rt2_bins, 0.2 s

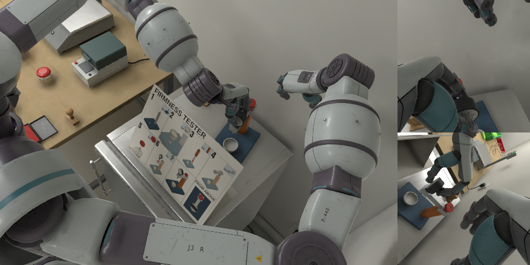R 762 -292 369, 45 -4 -89, -19 97 -14, 60, tips 21 18 153, 30 98 154, 5 99 154. L 650 -168 241, 10 -26 -96, -97 -23 -3, 29, tips 21 -34 153, 30 -83 155, 6 -83 155. Base. Camera 67 -531 1150, 40 37 -84, 74 -66 7

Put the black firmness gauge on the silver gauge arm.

0 128 128 128 128 128 128 126 128 128 128 128 128 128 128 128 128 126 131 141 128 128 128 164 128 131 128 128 126 128 128 126 128 128 128 128
